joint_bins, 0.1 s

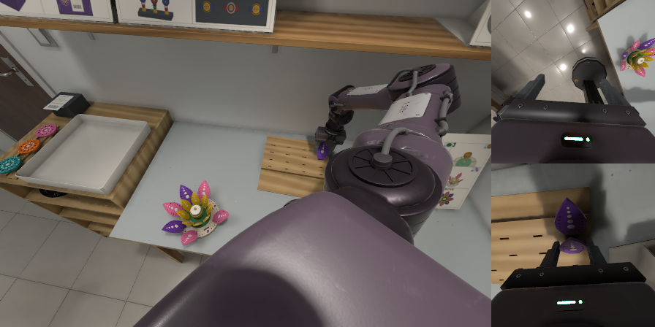R joints 72 89 -117 61 -49 20 126, 255 -704 48, 0 0 -100, -83 -56 0, 51. L joints -19 137 34 112 -76 43 140, 428 277 422, 0 0 -100, 0 -100 0, 110. Torso joints 814. Base. Head -45 54. Camera 106 -55 716, 42 -42 -81, -71 -71 0

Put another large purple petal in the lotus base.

128 129 128 128 127 128 127 95 128 128 128 128 128 128 128 255 128 128 128 128 128 128
